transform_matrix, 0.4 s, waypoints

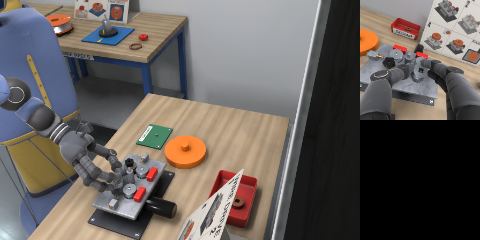R 795 51 122, 71 39 -58, 60 -77 23, 23, tips 0 -25 177, 15 11 174, -15 29 179. Base. Camera 1440 -158 809, -65 45 -61, 61 79 -6
matrix: 0.358 0.602 0.714 0.795 0.514 -0.765 0.388 0.051 0.780 0.228 -0.583 0.122; gripper: 0.023; thumb: 0.000 -0.025 0.177; index: 0.015 0.011 0.174; middle: -0.015 0.029 0.179
base: 0.000 0.000 0.000

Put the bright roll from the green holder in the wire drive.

matrix: 0.357 0.602 0.715 0.796 0.514 -0.765 0.388 0.050 0.780 0.229 -0.582 0.103; gripper: 0.008; thumb: 0.000 -0.012 0.172; index: 0.015 0.011 0.175; middle: -0.015 0.008 0.172
